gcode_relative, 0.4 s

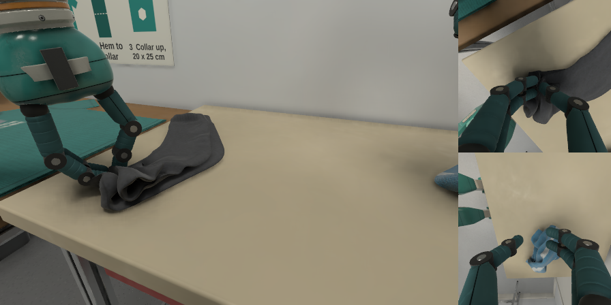R 426 -81 976, 0 1 -100, 100 -1 0, 36, tips 0 -27 146, 12 26 146, -12 26 147. L 342 257 820, 11 -7 -99, 87 -48 13, 0, tips 0 15 146, 12 -3 146, -12 -3 146. Base. Head 22 26. Camera 182 34 954, 84 33 -43, 37 -93 0

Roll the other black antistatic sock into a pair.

T1 G91 G1 X0.0 Y0.0 Z0.0 A0.0 B0.0 C0.0 S36.2
T2 G91 G1 X6.7 Y-2.6 Z20.3 A5.3 B10.1 C3.4 S0.0
